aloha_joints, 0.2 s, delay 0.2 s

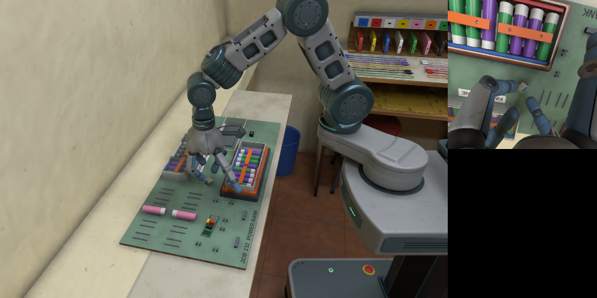R joints 46 -54 24 110 0 46 -35, 541 -71 53, 0 0 -100, 73 68 0, 25, tips 0 -22 158, 126 0 136, 0 22 157, -20 0 125. Torso joints 562. Base. Camera 458 687 686, 4 -81 -59, -100 -2 -3
[0.808, -0.941, 0.416, 1.920, -0.001, 0.808, -0.611, 0.16, 0.000, -0.022, 0.158, 0.126, 0.000, 0.136, 0.000, 0.022, 0.157, -0.020, 0.000, 0.125, 0.562, 0.000, 0.000, 0.000]

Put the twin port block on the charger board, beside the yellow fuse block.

[0.807, -0.943, 0.416, 1.921, 0.002, 0.808, -0.610, 0.14, 0.000, -0.020, 0.158, 0.126, 0.000, 0.136, 0.000, 0.020, 0.157, -0.020, 0.000, 0.125, 0.562, 0.000, 0.000, 0.000]
